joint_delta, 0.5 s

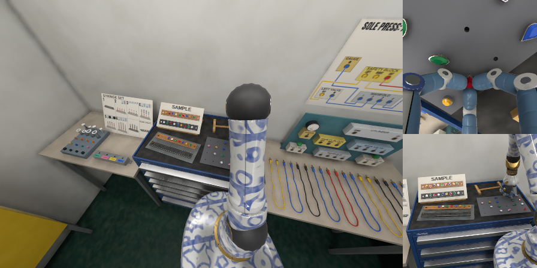R joints -4 28 -34 111 20 47 -31, 451 -166 978, 0 0 -100, 99 -17 0, 8, tips 0 -13 133, 11 6 134, -10 6 134. Torso joints 582. Base. Camera 18 138 1605, 66 -11 -74, -17 -99 0

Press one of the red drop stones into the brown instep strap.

R480475490489477532523492t500504497i495497496m504498496 B500500500
